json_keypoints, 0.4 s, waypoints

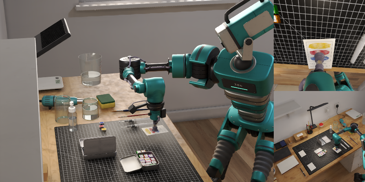R 415 -223 36, 0 1 -100, -45 -89 -1, 0. Camera 1736 526 823, -78 -49 -38, -53 85 0
{"arm": {"points": [414.8, -224.3, 156.4, 419.8, -214.3, 36.5, 410.8, -232.1, 36.3]}}

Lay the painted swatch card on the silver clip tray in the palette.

{"arm": {"points": [535.8, -303.6, 158.7, 541.4, -294.6, 38.8, 531.0, -311.7, 38.7]}}
